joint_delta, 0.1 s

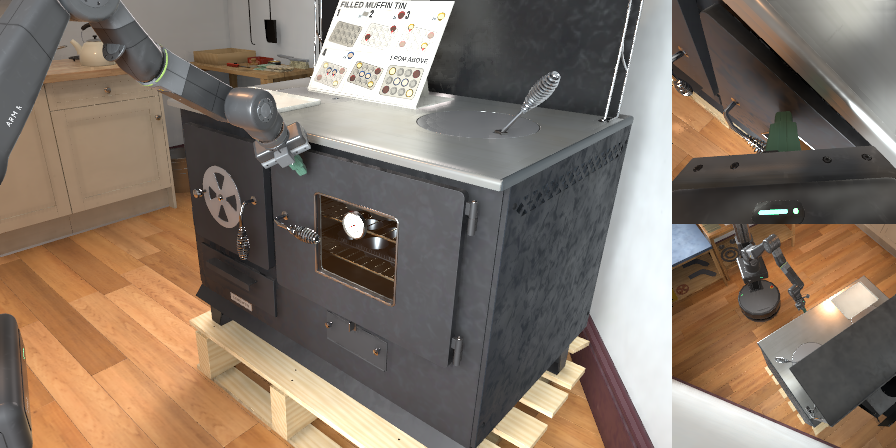R joints -27 54 65 -1 18 -38, 770 285 920, 61 30 -73, 76 -49 43, 0. Torso joints 431. Base. Camera 249 -758 1294, 46 79 -40, 86 -51 0

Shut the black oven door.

R500507487496504496501 B500500500
